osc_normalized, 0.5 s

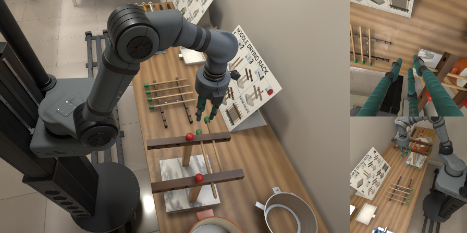R 525 10 230, 0 0 -100, 90 -43 0, 38. Base. Camera 358 -462 900, 7 57 -82, 100 -8 3

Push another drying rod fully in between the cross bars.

[-0.124, 0.062, 0.027, 0.000, 0.000, 0.000, 0.52, 0.000, 0.000, 0.000]
